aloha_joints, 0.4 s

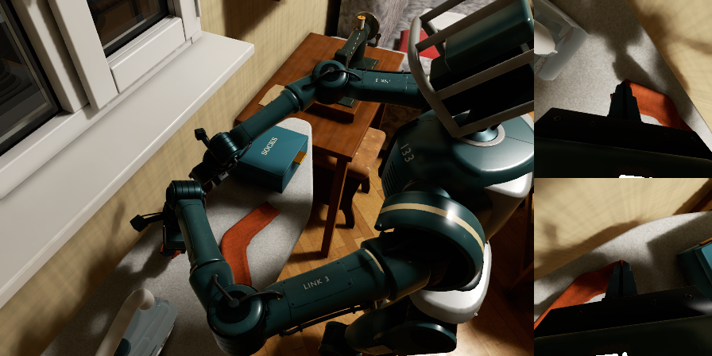R joints 93 -12 -112 52 -103 67 -94, 604 80 949, 47 -9 -88, -24 -97 -3, 3. L joints 83 50 -91 92 -114 79 -96, 560 302 951, 29 18 -94, 62 -79 4, 3. Torso joints 428. Base. Camera 117 649 1762, 30 -60 -74, -89 -45 0
[1.455, 0.865, -1.584, 1.601, -1.992, 1.379, -1.679, 0.03, 1.616, -0.205, -1.952, 0.914, -1.806, 1.176, -1.643, 0.03, 0.428, 0.000, 0.000, 0.000]

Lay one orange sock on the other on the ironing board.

[1.509, 1.011, -1.518, 1.827, -1.803, 1.528, -1.659, 0.00, 1.718, -0.066, -1.830, 1.210, -1.624, 1.353, -1.558, 0.00, 0.428, 0.000, 0.000, 0.000]
